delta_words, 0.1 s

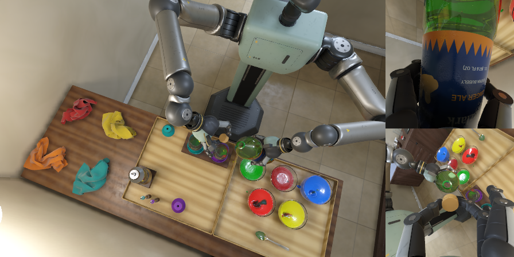R 104 741 171, 64 76 -13, -70 50 -52, 23, tips 0 -20 144, 23 78 145, 0 21 146, -23 78 145. L 265 952 156, -56 83 0, 0 0 -100, 78, tips 0 55 143, 23 -43 148, 0 -41 147, -23 -39 147. Base. Camera 1232, -1 96 27, 100 1 0

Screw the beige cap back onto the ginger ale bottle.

R right 13 near 6 tipnear 4 ccw 8 tipleft 1 close 15t500536481i500500500m500446456r500500500 L right 1 up 10 near 11 tipnear 5 tipright 1 close 15t500454493i500528494m500529493r500528494 B500500500
